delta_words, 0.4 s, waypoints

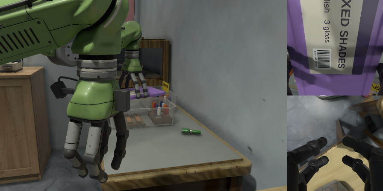R -70 203 337, -1 100 0, 38 0 92, 24, tips 18 -20 147, 18 20 147, -18 20 146, -18 -20 146. L -49 216 952, 0 100 0, -55 -1 83, 126, tips 18 82 142, 18 -82 141, -18 -82 141, -18 82 142. Base. Camera 337, 0 23 97, 100 -1 0

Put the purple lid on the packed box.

R right 0 tipaway 0 open 1t500500500i500500500m500500500r500500500 L right 36 down 6 near 55 cw 19t500490504i500515506m500516506r500484506 B500500500
